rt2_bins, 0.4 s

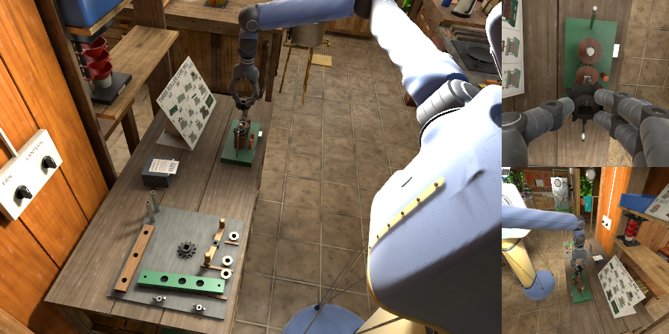R 737 -591 276, 0 3 -100, -99 -16 0, 24, tips 0 -26 176, 15 20 177, -15 21 178. Base. Camera 396 560 1116, 16 -67 -73, -95 -31 7

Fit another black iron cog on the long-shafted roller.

0 128 120 117 128 128 125 240 128 128 128 128 128 128 128 128 128 128 128 128
